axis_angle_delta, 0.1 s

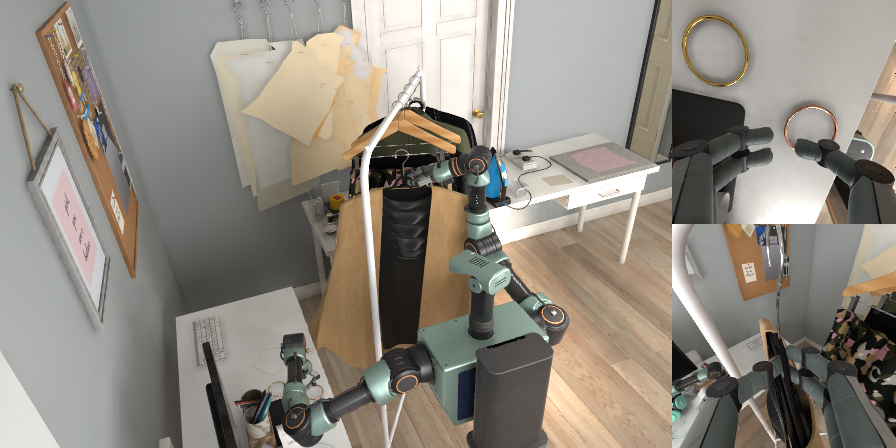R 534 -5 709, 58 70 -41, 77 -64 0, 0, tips 0 -7 143, 12 9 147, -12 4 145. L 415 484 32, 0 0 -100, 17 -99 0, 20, tips 0 19 129, 12 -18 130, -12 -18 130. Camera -905 595 1545, 83 -19 -53, -28 -95 -10

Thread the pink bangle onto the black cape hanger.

right position: -0.1 -0.1 0.2; rotation: -0.38 0.91 -0.17 0.1; thumb: 0.0 1.8 -1.0; index: 0.0 -1.9 -1.0; middle: 0.0 -1.9 -1.1
left position: 0.0 0.0 -0.5; gripper: 2.0; thumb: 0.0 0.0 0.0; index: 0.0 0.0 0.0; middle: 0.0 0.0 0.0
